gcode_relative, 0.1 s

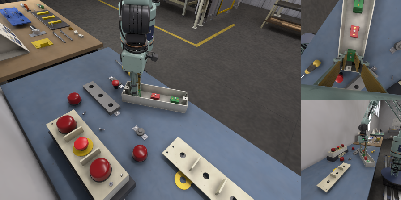R 568 -522 51, -4 5 -100, 56 -82 -6, 29. Base. Camera 968 -883 569, -43 52 -74, 71 70 8

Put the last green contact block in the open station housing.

G91 G1 X0.0 Y0.0 Z-2.2 A0.0 B0.0 C0.0 S17.9
